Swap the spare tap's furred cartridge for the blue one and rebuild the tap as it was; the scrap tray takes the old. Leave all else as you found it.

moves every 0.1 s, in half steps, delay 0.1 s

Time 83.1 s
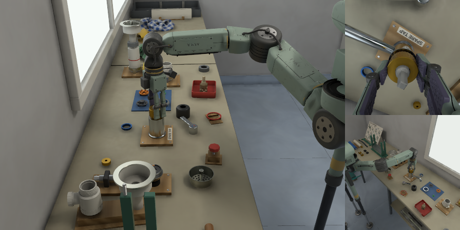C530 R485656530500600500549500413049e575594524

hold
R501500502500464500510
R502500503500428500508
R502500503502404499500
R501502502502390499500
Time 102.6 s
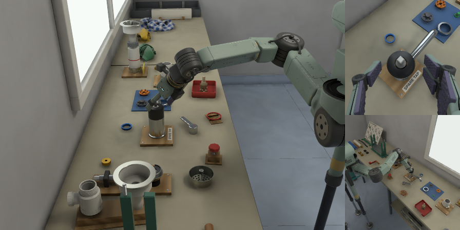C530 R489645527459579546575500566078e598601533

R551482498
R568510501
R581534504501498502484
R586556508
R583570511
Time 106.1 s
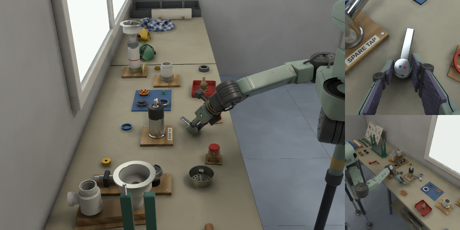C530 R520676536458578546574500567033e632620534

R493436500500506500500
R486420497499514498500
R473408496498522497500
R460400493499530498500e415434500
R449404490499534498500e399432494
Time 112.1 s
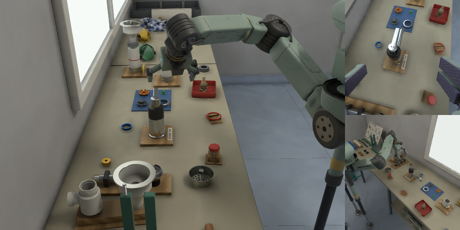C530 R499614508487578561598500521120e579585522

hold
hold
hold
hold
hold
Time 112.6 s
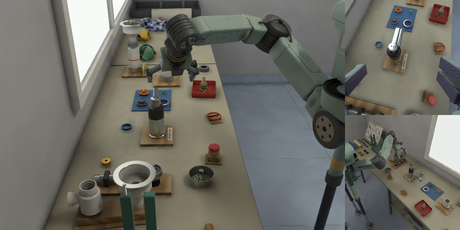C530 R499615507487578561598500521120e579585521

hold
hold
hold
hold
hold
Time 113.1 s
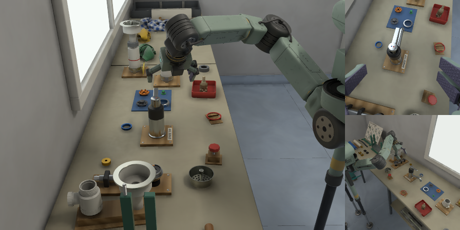C530 R499615507487578561598500521120e579585521

hold
hold
hold
hold
hold
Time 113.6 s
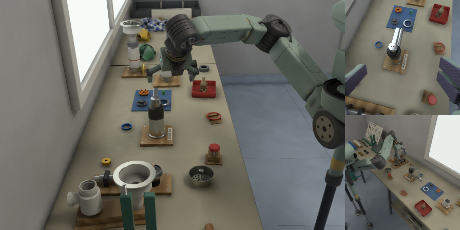C530 R499615507487578561598500521120e579585521

done
